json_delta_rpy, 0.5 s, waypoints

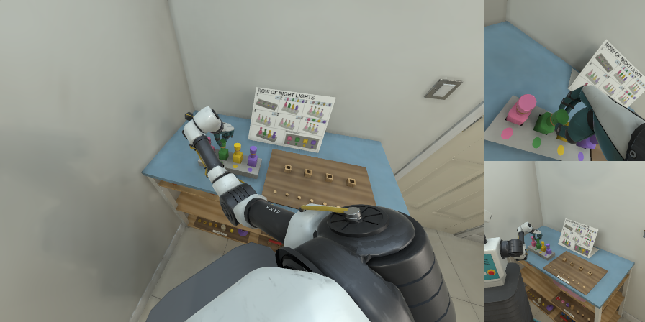R 605 -268 151, 1 1 -100, 57 -82 0, 25, tips 15 27 124, 24 67 125, 6 67 125, -10 42 56, -22 42 51. Base. Head -32 49. Camera 59 -43 680, 56 -34 -76, -52 -85 0

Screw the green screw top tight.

{"arm": {"position": {"x": 1.6, "y": 0.7, "z": -0.2}, "rotation": {"roll": -0.8, "pitch": 0.4, "yaw": -48.7}, "grip": 0.11, "thumb": {"thumb_x": 1.2, "thumb_y": 9.0, "thumb_z": -2.0}, "index": {"index_x": -1.1, "index_y": -5.0, "index_z": -1.0}, "middle": {"middle_x": -0.4, "middle_y": -4.1, "middle_z": -1.0}, "ring": {"ring_x": -0.2, "ring_y": 0.2, "ring_z": -0.2}, "little": {"little_x": 0.6, "little_y": -0.5, "little_z": 0.3}}}
